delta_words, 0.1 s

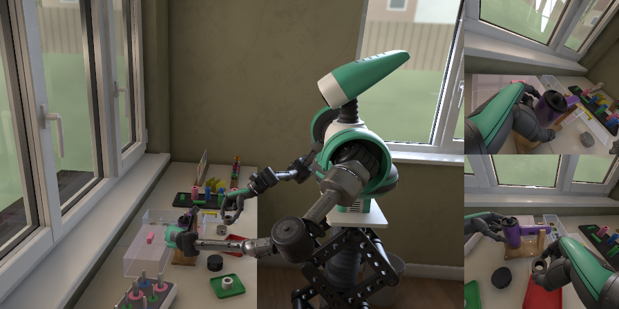R 14 671 1239, -28 86 -43, -85 -1 53, 16, tips 15 25 124, 15 68 125, 7 45 63, -10 43 56, -22 42 51. L -144 690 1160, 27 46 84, 95 0 -31, 50, tips 15 -3 124, 15 -91 126, 6 -44 67, -10 -41 59, -22 -41 52. Base. Camera 1563, 1 32 95, 100 -4 0

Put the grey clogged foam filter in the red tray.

R right 27 down 42 away 12 tipaway 0 close 15t502521494i503479493m500500501r500499500l501500501 L left 8 up 2 near 27 open 6t500504500i500497500m500500505r500501504l501501505 B500500500
